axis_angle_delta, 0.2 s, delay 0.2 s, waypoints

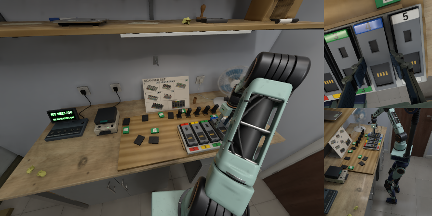R 474 -315 104, 1 1 -100, 15 -99 -1, 57. Base. Camera 4 130 703, 74 -4 -67, -5 -100 0

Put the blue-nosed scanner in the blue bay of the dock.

position: -0.1 0.1 -0.9; rotation: -0.91 -0.41 -0.06 0.1; gripper: 4.6
base: 0.0 0.0 0.0
